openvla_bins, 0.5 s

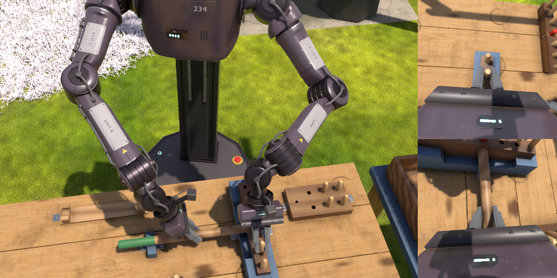R -35 269 1307, 56 60 58, 15 61 -78, 23. L 139 285 1230, 6 96 29, -99 9 -9, 15. Camera 1250, 1 -60 -80

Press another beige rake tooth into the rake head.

128 128 128 128 128 128 0 128 136 140 128 129 127 0
